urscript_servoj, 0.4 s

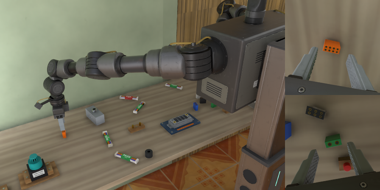R joints 91 19 -128 135 -61 -25 19, 324 -186 76, 1 0 -100, 1 -100 0, 52. L joints 80 33 -122 20 -67 31 -26, 596 574 69, 0 0 -100, 93 -36 0, 52. Torso joints 777. Base. Camera -515 884 858, 70 -50 -51, -59 -81 -3
servoj([1.5944, 0.3330, -2.2330, 2.3549, -1.0595, -0.4323, 0.3236]) # right
rq_move(134) # right
servoj([1.3937, 0.5773, -2.1243, 0.3436, -1.1674, 0.5413, -0.4472]) # left
rq_move(134) # left
set_torso([0.777])
set_base([0.000, 0.000, 0.0000])

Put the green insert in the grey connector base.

servoj([1.5784, 0.3326, -2.2357, 2.3403, -1.0574, -0.4416, 0.3027]) # right
servoj([1.3939, 0.5774, -2.1234, 0.3437, -1.1678, 0.5403, -0.4475]) # left
